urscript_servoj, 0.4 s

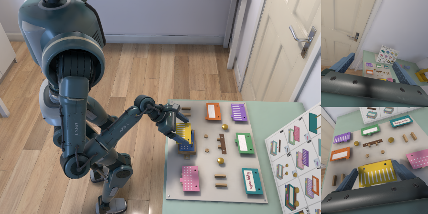R joints -20 29 -5 135 -6 -74 -135, 383 -316 71, 68 -25 -69, -36 -93 -1, 99. L joints 88 41 -33 122 76 -83 -128, 436 99 562, 72 -60 -36, -54 -80 26, 110. Torso joints 434. Base. Camera 105 -922 915, 19 66 -73, 95 -30 -1
servoj([-0.3554, 0.4994, -0.0896, 2.3519, -0.1059, -1.2917, -2.3555]) # right
rq_move(25) # right
servoj([1.5415, 0.7230, -0.5777, 2.1249, 1.3207, -1.4542, -2.2346]) # left
rq_move(0) # left
set_torso([0.434])
set_base([0.000, 0.000, 0.0000])

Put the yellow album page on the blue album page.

servoj([-0.3677, 0.5099, -0.0750, 2.3443, -0.0962, -1.2744, -2.3514]) # right
rq_move(34) # right
set_base([0.000, 0.000, -0.0001])
